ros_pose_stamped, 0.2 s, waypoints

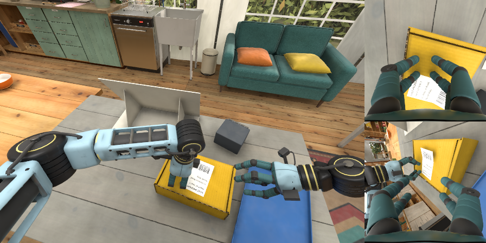R 312 -189 951, 28 79 -55, -18 -52 -84, 59, tips 19 -38 131, 19 38 131, -19 38 131, -19 -38 131. L 375 -2 876, 3 13 -99, 97 -22 0, 22, tips 19 19 131, 19 -19 131, -19 -19 131, -19 18 131. Base. Head -6 46. Camera 131 15 1394, 69 -8 -72, -10 -99 2
right_pose: {position: {x: 0.3121, y: -0.1889, z: 0.9509}, orientation: {x: -0.867, y: 0.151, z: -0.082, w: 0.468}}
right_gripper: {position: 0.0591}
right_thumb: {thumb_x: 0.0186, thumb_y: -0.0378, thumb_z: 0.1312}
right_index: {index_x: 0.0186, index_y: 0.0375, index_z: 0.1309}
right_middle: {middle_x: -0.0186, middle_y: 0.0384, middle_z: 0.1311}
right_ring: {ring_x: -0.0186, ring_y: -0.0380, ring_z: 0.1309}
left_pose: {position: {x: 0.3754, y: -0.0021, z: 0.8757}, orientation: {x: -0.780, y: -0.622, z: -0.054, w: 0.040}}
left_gripper: {position: 0.0219}
left_thumb: {thumb_x: 0.0187, thumb_y: 0.0191, thumb_z: 0.1313}
left_index: {index_x: 0.0186, index_y: -0.0190, index_z: 0.1309}
left_middle: {middle_x: -0.0186, middle_y: -0.0188, middle_z: 0.1311}
left_ring: {ring_x: -0.0186, ring_y: 0.0177, ring_z: 0.1308}
base: {forward: 0.0000, left: 0.0000, turn_left: 0.000}
head: {pan: -0.101, tilt: 0.800}

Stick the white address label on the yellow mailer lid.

right_pose: {position: {x: 0.3130, y: -0.1884, z: 0.9507}, orientation: {x: -0.867, y: 0.151, z: -0.082, w: 0.468}}
right_gripper: {position: 0.0595}
right_thumb: {thumb_x: 0.0187, thumb_y: -0.0378, thumb_z: 0.1312}
right_index: {index_x: 0.0186, index_y: 0.0379, index_z: 0.1310}
right_middle: {middle_x: -0.0186, middle_y: 0.0389, middle_z: 0.1312}
right_ring: {ring_x: -0.0186, ring_y: -0.0383, ring_z: 0.1309}
left_pose: {position: {x: 0.3651, y: -0.0266, z: 0.8850}, orientation: {x: -0.821, y: -0.569, z: -0.029, w: 0.025}}
left_gripper: {position: 0.0215}
left_index: {index_x: 0.0186, index_y: -0.0187, index_z: 0.1312}
left_middle: {middle_x: -0.0186, middle_y: -0.0202, middle_z: 0.1314}
left_ring: {ring_x: -0.0186, ring_y: 0.0252, ring_z: 0.1336}
base: {forward: 0.0000, left: -0.0001, turn_left: 0.000}
